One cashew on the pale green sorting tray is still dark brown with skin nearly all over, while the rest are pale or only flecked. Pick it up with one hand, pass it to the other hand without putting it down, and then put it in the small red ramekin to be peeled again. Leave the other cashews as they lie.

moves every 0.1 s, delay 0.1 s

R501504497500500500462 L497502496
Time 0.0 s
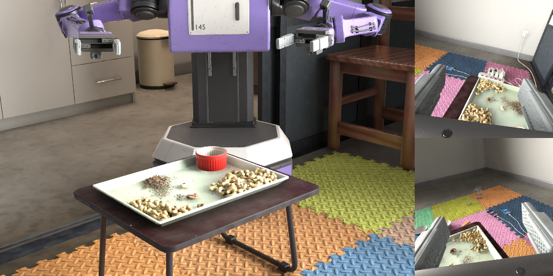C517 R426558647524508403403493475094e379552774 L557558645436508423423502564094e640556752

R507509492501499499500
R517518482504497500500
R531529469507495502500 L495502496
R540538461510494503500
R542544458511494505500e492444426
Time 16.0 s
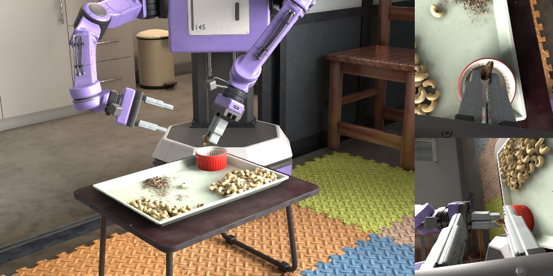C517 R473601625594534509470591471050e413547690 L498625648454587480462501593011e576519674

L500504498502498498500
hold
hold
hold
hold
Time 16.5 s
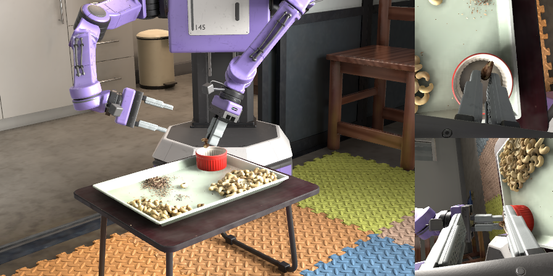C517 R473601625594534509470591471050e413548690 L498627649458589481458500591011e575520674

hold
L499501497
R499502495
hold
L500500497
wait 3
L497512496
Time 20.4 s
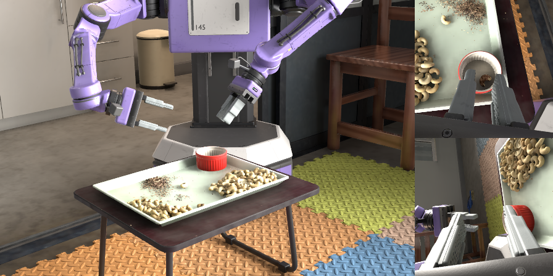C517 R473601625594534509470591471050e413548690 L508611655439575473459500591024e605522682

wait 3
L501503498
hold
hold
L500502498
hold
hold
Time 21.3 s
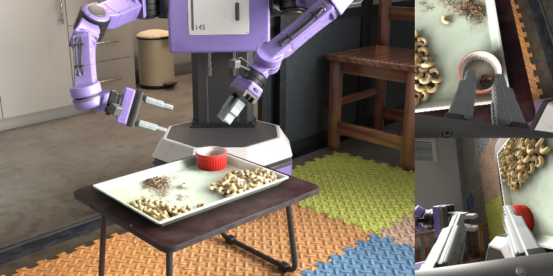C517 R473601625594534509470591471050e413548690 L508611654439575473459500591024e605523682

hold
hold
hold
hold
hold
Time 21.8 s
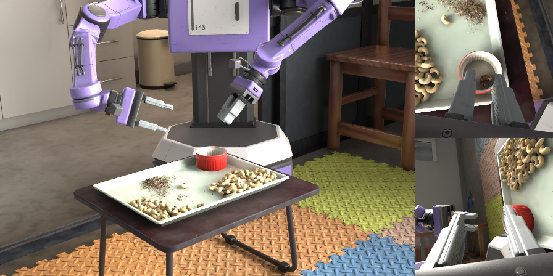C517 R473601625594534509470591471050e413548690 L508611654439575473459500591024e605523682

done
